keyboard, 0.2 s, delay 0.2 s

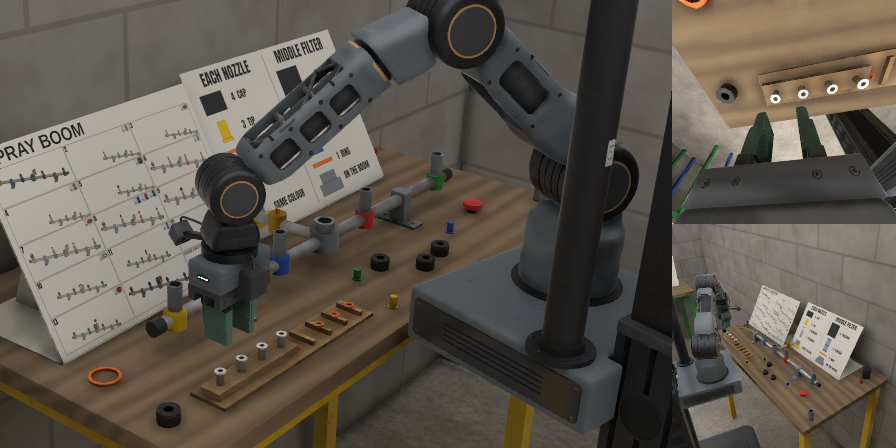R -97 699 1237, 1 100 1, 58 -1 81, 31. Base. Camera 798, 2 41 91, 100 -5 0

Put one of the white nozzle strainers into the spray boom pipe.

> a1 f5 s1
